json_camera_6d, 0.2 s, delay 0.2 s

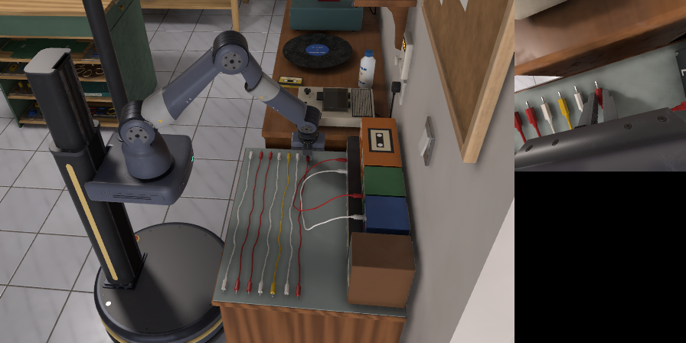R 179 -54 1724, 9 49 87, 99 6 -13, 11. Base. Camera 1154, -5 -73 -68
{"arm": {"position": [0.179, -0.054, 1.724], "rotation": [0.115, -0.870, 0.479, 0.990, 0.057, -0.132], "gripper": 0.011}, "base": [0.000, 0.000, 0.000]}

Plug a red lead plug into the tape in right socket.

{"arm": {"position": [0.182, -0.087, 1.677], "rotation": [0.446, -0.806, 0.389, 0.874, 0.298, -0.385], "gripper": 0.000}, "base": [0.000, 0.000, 0.000]}
